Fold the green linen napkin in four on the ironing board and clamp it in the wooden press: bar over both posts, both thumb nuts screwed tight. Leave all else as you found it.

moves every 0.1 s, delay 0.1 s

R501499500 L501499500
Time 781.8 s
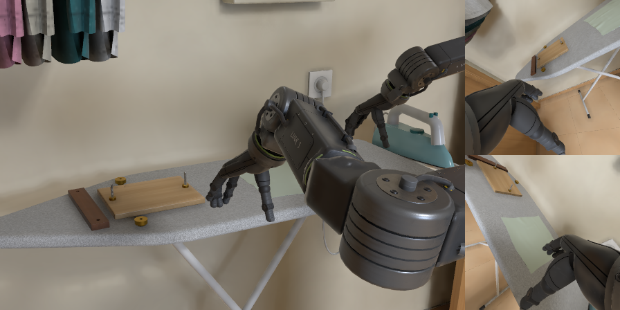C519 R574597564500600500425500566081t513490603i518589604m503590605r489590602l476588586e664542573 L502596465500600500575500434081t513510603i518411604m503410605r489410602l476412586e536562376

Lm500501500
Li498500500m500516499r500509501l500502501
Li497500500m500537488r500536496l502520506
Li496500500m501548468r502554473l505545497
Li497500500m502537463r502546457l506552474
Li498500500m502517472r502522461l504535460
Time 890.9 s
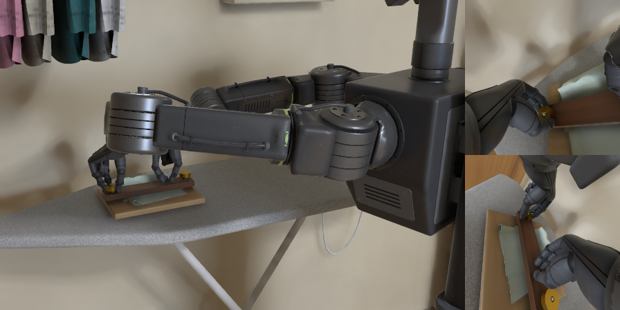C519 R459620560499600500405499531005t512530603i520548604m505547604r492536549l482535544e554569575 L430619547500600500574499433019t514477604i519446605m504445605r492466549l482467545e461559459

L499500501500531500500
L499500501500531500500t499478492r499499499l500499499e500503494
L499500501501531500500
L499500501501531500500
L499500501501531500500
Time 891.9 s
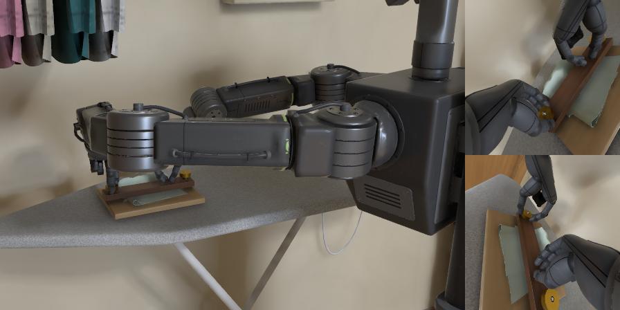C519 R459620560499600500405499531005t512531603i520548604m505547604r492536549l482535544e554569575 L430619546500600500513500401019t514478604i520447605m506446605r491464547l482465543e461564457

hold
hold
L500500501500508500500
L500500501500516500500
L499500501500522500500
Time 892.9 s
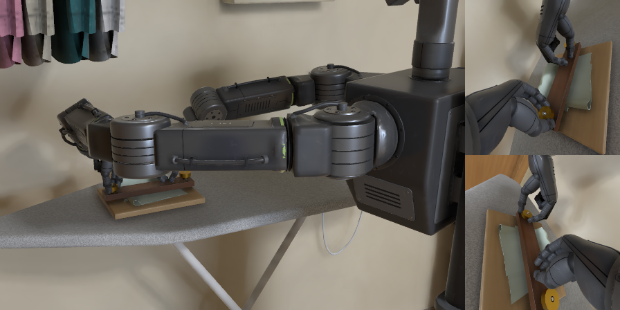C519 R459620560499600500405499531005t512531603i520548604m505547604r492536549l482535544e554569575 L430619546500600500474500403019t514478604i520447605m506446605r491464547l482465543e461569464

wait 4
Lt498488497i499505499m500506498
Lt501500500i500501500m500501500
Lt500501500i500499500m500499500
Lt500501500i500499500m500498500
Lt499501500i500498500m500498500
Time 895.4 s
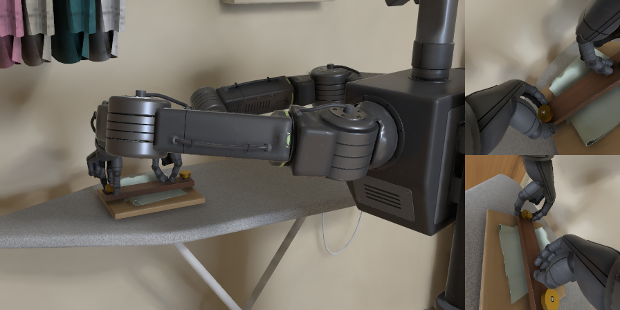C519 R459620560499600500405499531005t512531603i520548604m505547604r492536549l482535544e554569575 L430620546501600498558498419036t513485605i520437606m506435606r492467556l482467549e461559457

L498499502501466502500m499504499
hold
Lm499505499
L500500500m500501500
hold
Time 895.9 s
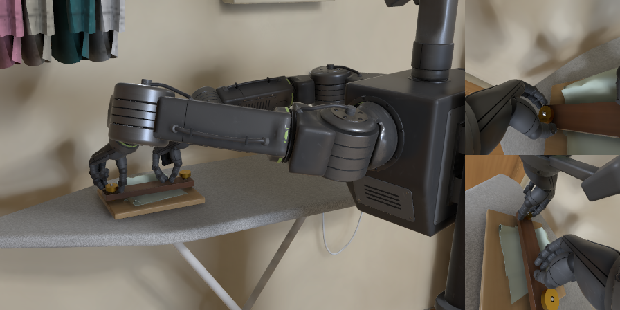C519 R459620560499600500405499531005t512531603i520548604m505547604r492536549l482535544e554569575 L430619547500600500589500453035t513485605i520437606m505438605r492467556l482467550e462556463

Lm500499500
L500500501t499497500i500503500m500502500
Lt499494500i500506500m500505500
L501499501499500499500
L501500501t500495500i500506500m500505500
Lt500495500i500506500m500505500
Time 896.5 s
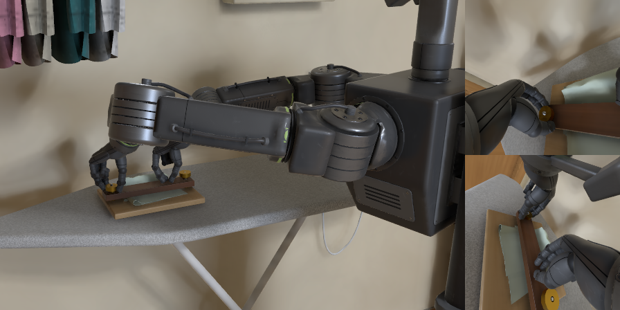C519 R459620560499600500405499531005t512531603i520548604m505547604r492536549l482535544e554569575 L430619546500600500589500454025t512480605i520443606m505442605r492467556l482467550e462556463

L500501501t500495500i500504500m500505500
Lt501495499i500503499m500502499
Lt502486496i499507497m500505497r500500498l500500498
Lt503478492i499512496m500509496
Lt503476492i498513496m500511496r500500497l501500498
L500501501t503477492i498514496m499511496l501500498
Lm499511496r500500498
L500501501500501500500r500500498l500500498
L500501501500510500500t503477491r500500498l500500498
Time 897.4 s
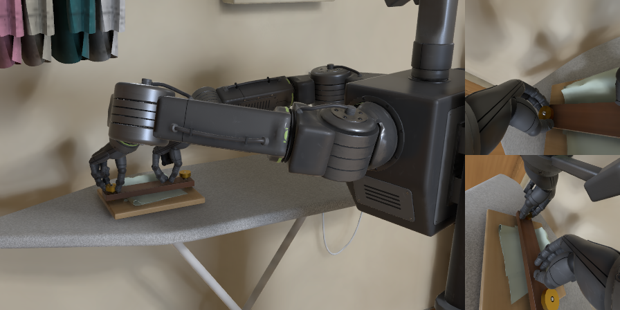C519 R459620560499600500405499531005t512531603i520548604m505547604r492536549l482535544e554569575 L430619547501600499589499454020t512477604i520445606m505445605r492467552l482467547e462556463

L500501501500520500500
L500501501500528500500r500500498l500499498
L500501501500532500500
L501501501500533500500
L501500501501534500500t499477492r500499498l500499499
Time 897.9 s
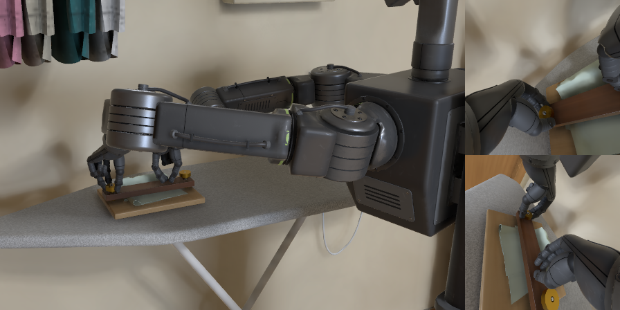C519 R459620560499600500405499531005t512531603i520548604m505547604r492536549l482535544e554569575 L430619546500600499567499426019t516476604i520445606m504446605r492467550l482466544e461558458

L501500501501534500500e499505494
L501500501501534499500t496478492l500499499
R501511501 L501500502501533499500
L501500502501532500500
L500500501501523500500t494479492r500499499
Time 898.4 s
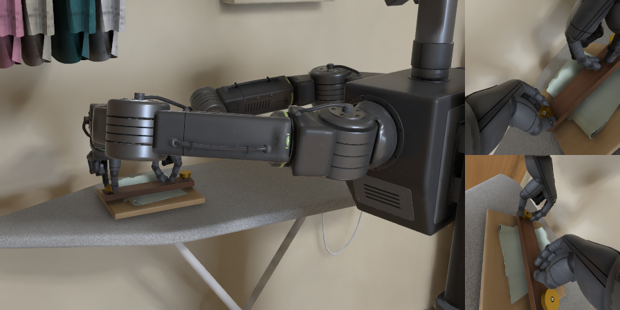C519 R459620560499600500405499531005t512531603i520548604m505547604r492536549l482535544e554569575 L430619547501600499526499404017t517476604i520447605m504445605r492466548l482465543e461561457

L499500501501514500500
L499500501500506500500
Lt491478492r500499499
hold
hold
L499501500500508500500t489478492i499511496
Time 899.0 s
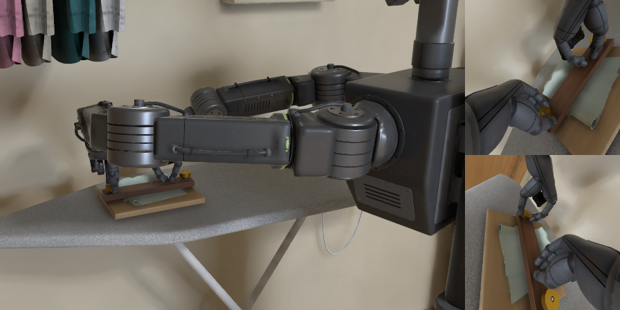C519 R459620560499600500405499531005t512531603i520548604m505547604r492536549l482535544e554569574 L430619547501600500515500401017t518476604i520447605m504446605r492465547l482465543e461563457

L499501500500516500500
L499501500500521500500
L500500501500522500500t488478491m501509496
L500500501500517500500
hold
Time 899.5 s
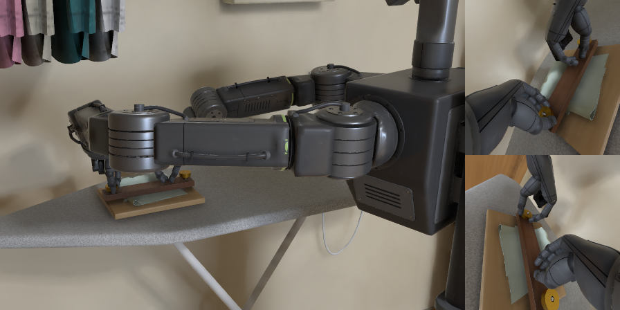C519 R459620560499600500405499531005t512531603i520548604m505547604r492536549l482535544e554569574 L430619547501600500496500400017t518476604i520447605m504446605r492464547l482465543e461566459

hold
hold
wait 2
L500501501500500500500
hold
hold
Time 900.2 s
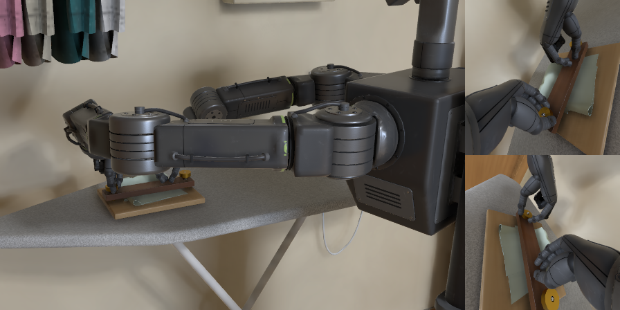C519 R459620560499600500405499531005t512531603i520548604m505547604r492536549l482535544e554569574 L431619547501600500489500401016t518475604i520449605m504446605r492464547l482465543e461567460

Li498508497
Lt496488496i499505499m501506498
Lt499498500i500501500m500501500
Lt500501500i500499500m500499500
Lt499502500i500499500m500498500
L499501500t498502500i500498500m500498500
Lt498502500i500497500m500497500
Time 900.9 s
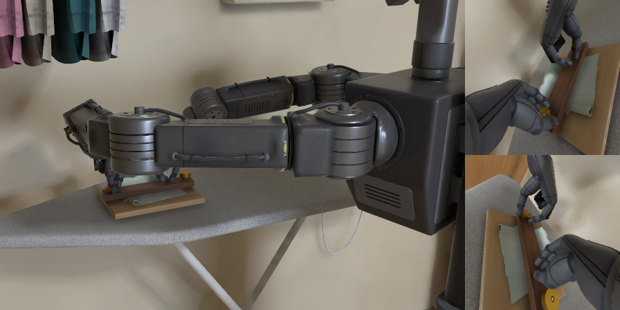C519 R459620560499600500405499531005t512531603i520548604m505547604r492536549l482535544e554569574 L430619547501600500488500401021t519478604i521447605m504443605r492464547l482465543e461567461

Lt497507500i500491500m500493500r500500501l500501502
Lt495508500i499490500m501493500r500501503
Lt495507500i499493500m501496500r500502507l501502505
Lt496502500l500501503
Lr500501503l500500503
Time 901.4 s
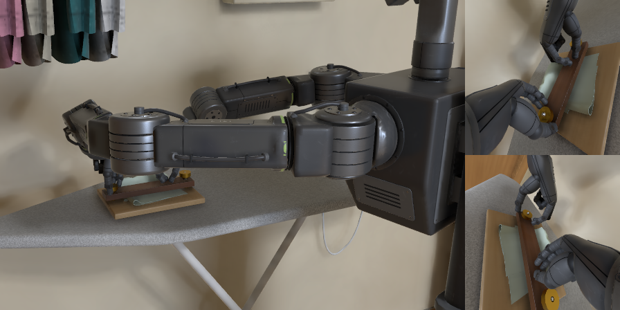C519 R459620560499600500405499531005t512531603i520548604m505547604r492536549l482535544e554569574 L430619547501600500488500401037t514486605i520437605m505437605r492466551l482466546e461567461

Lr500500502l500500501
Lr500500502l500500501
Lm500499500l501501502
hold
Ll500500501
L500497501
L499490501
L503484502
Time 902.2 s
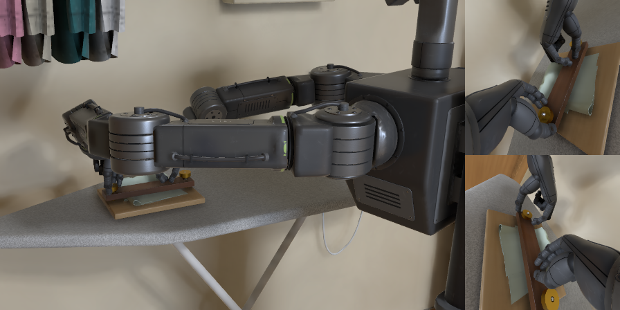C519 R459620560499600500405499531005t512531603i520548604m505547604r492536549l482535544e554569574 L430619547501600500488500401036t513485605i520437605m505436605r492466555l482467550e461566460

L512484506499497500500
L520489510499495500500
L521494512500494500500
L518498510500495500500
hold
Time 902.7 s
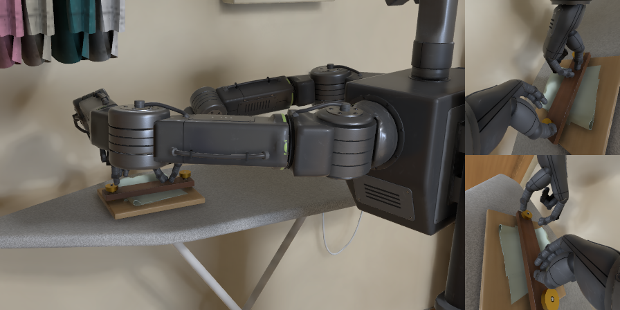C519 R459620560499600500405499531005t512531603i520548604m505547604r492536549l482535544e554569574 L436614549500600499493499400036t513485605i520437605m505436605r492466555l482467550e461563459

L506500503
hold
hold
hold
R501499501t501503500r500500501l501499501e500504500 L502502502t500498500i500501500m500501500
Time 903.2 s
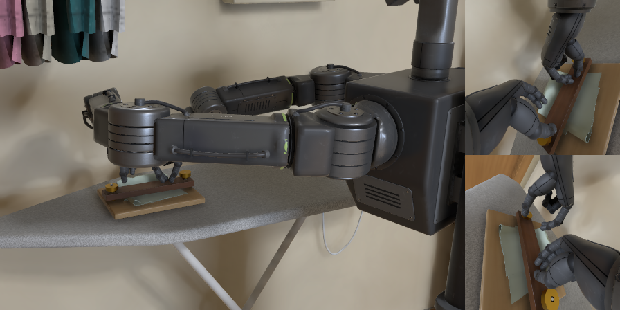C519 R459620560499600500405499531005t512531603i520548604m505547604r492536549l482535544e554569574 L438614550500600499495499400036t513485605i520437605m505436605r492466555l482467550e461563459

R502488502500499499500t501499501i500503501m500504501l500500501e501501502 L504503503t500492500i500507500m500507500
R507479505500491499500t501490501i501510501m500511501r500499504l500500501e508499511 L506506503t500488500i500512500m500512500e499499502
R515474507500482500500t500482501i500516501m500516501r500500503l501498503 L508506503t500489500i500511500m500512500
R524480510500472500500t500483501i500515500m500514501r500499505l501498503 L508506501t500492498i500503499m500503499
R527490511500466500500r500499504l501498503 L506507501t499500500i500501500m500501500
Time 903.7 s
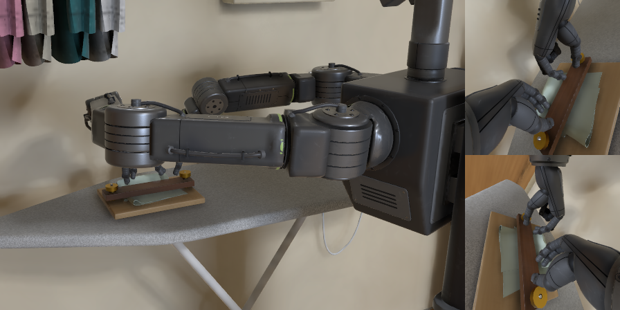C519 R463614562501600500401501516032t512518604i520562605m505562605r492535553l482533547e558569580 L439616551500600499495499400013t513473604i520448605m505448605r492466555l482467550e461563459

R524497511500468500500i500504500m500504500 L503507500t500498500i500501500m500501500
R518500509499474500500l500500501 L501507500t501488496i499508498m500508498r500500499l501500499
R512501506499484500500l500500501 Lt500499500i500501500m500501500r500500501l501500500
Lt500495498i500503499m500502499r499500500
Rl500500501 Lt501491497i500504499m500504498r500499498l500500499
